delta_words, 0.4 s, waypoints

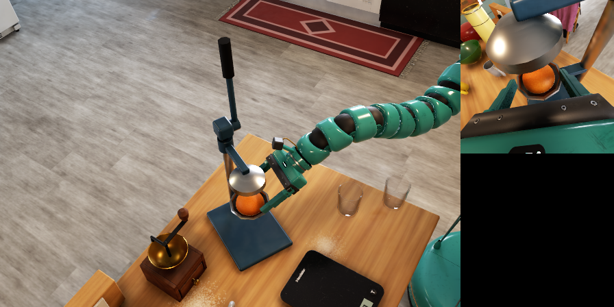R -17 947 696, -78 54 -32, -38 0 93, 86. Camera 1142, -7 75 66, 100 9 0

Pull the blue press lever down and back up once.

R right 68 up 45 away 28 tipaway 0
